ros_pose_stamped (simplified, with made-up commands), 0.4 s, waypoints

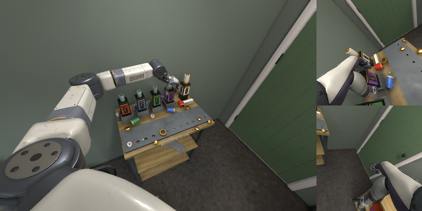R 427 -456 270, 0 0 -100, 100 0 0, 96, tips 15 -12 123, 21 106 124, 4 106 125, -13 107 122, -28 104 102. L 671 283 191, 5 3 -100, -90 43 -3, 56, tips 15 -11 125, 24 -82 125, 7 -82 125, -10 -40 66, -21 -39 59. Base. Head 32 44. Camera 120 43 643, 61 38 -69, 53 -85 0
right_pose: {position: {x: 0.4274, y: -0.4560, z: 0.2695}, orientation: {x: 0.707, y: 0.707, z: -0.001, w: 0.000}}
right_gripper: {position: 0.0960}
right_thumb: {thumb_x: 0.0149, thumb_y: -0.0120, thumb_z: 0.1231}
right_index: {index_x: 0.0211, index_y: 0.1056, index_z: 0.1242}
right_middle: {middle_x: 0.0039, middle_y: 0.1063, middle_z: 0.1253}
right_ring: {ring_x: -0.0126, ring_y: 0.1067, ring_z: 0.1216}
right_little: {little_x: -0.0281, little_y: 0.1044, little_z: 0.1022}
left_pose: {position: {x: 0.6711, y: 0.2834, z: 0.1910}, orientation: {x: -0.535, y: 0.844, z: 0.000, w: 0.031}}
left_gripper: {position: 0.0560}
left_thumb: {thumb_x: 0.0145, thumb_y: -0.0114, thumb_z: 0.1247}
left_index: {index_x: 0.0239, index_y: -0.0823, index_z: 0.1251}
left_middle: {middle_x: 0.0065, middle_y: -0.0823, middle_z: 0.1252}
left_ring: {ring_x: -0.0103, ring_y: -0.0399, ring_z: 0.0661}
left_little: {little_x: -0.0210, little_y: -0.0387, little_z: 0.0593}
base: {forward: 0.0000, left: 0.0000, turn_left: 0.000}
head: {pan: 0.559, tilt: 0.768}

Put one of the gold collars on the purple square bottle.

right_pose: {position: {x: 0.4272, y: -0.4560, z: 0.2696}, orientation: {x: 0.707, y: 0.707, z: 0.000, w: 0.000}}
left_pose: {position: {x: 0.7458, y: 0.1857, z: 0.0946}, orientation: {x: -0.483, y: 0.872, z: 0.001, w: 0.075}}
left_gripper: {position: 0.0558}
left_thumb: {thumb_x: 0.0146, thumb_y: -0.0115, thumb_z: 0.1247}
left_index: {index_x: 0.0242, index_y: -0.0818, index_z: 0.1255}
left_middle: {middle_x: 0.0065, middle_y: -0.0824, middle_z: 0.1252}
left_ring: {ring_x: -0.0104, ring_y: -0.0401, ring_z: 0.0661}
left_little: {little_x: -0.0212, little_y: -0.0386, little_z: 0.0593}
